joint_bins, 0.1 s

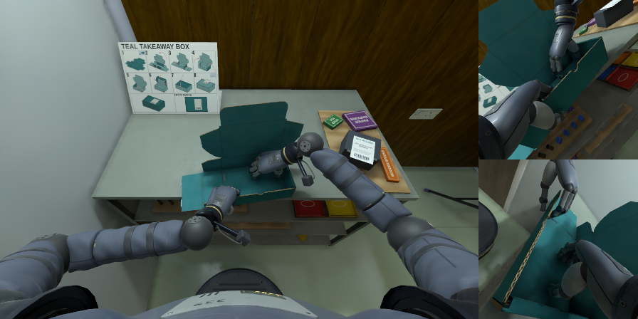R joints 31 31 -43 92 -110 69 119, 493 -97 817, 14 1 -99, -4 100 1, 60, tips 12 11 124, 20 87 125, 4 84 125, -13 85 122, -27 87 109. L joints 26 36 -80 124 -17 -69 74, 383 20 827, 23 -16 -96, -92 29 -27, 10, tips 16 -38 123, 21 -68 125, 4 -59 125, -13 -60 122, -28 -62 109. Torso joints 736. Base. Head 0 54. Camera 121 1 1438, 59 0 -81, 0 -100 0

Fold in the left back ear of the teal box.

128 128 128 128 128 128 128 165 129 127 128 128 128 128 128 128 128 128 128 128 128 128 128 129 128 129 132 131 124 126 66 128 128 128 128 129 129 128 128 128 128 128 128 128 127 128 128 128 128 128 128 128
